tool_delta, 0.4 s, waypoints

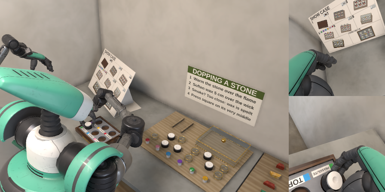R -294 881 1109, 0 100 -1, -98 0 17, 33, tips 14 23 125, 24 71 125, 6 71 125, -10 43 56, -22 41 51. L -511 607 1165, 0 100 0, -59 0 -81, 96, tips 15 12 123, 21 -106 124, 4 -106 125, -13 -107 122, -28 -104 102. Base. Camera 932, 1 53 85, 100 -1 0

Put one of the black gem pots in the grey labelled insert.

R500499506500500500485t501508498i500496499m500496499r500500500l500500500 L500500500 B500500500
